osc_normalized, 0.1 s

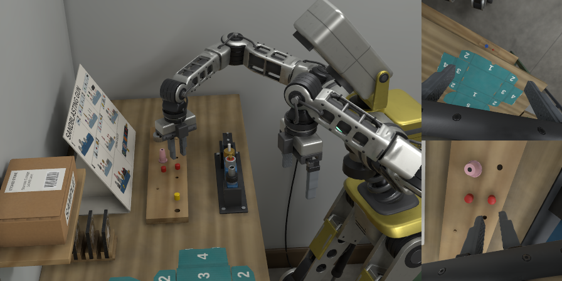R 468 -297 87, -1 0 -100, -97 -24 1, 23. L 350 270 355, 0 0 -100, 0 100 0, 110. Camera 891 1368 1244, -25 -80 -55, -95 32 -3

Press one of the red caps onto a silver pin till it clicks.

[0.079, -0.033, -0.047, 0.000, 0.000, 0.000, 0.57, 0.000, 0.000, 0.000, 0.000, 0.000, 0.000, -1.00]
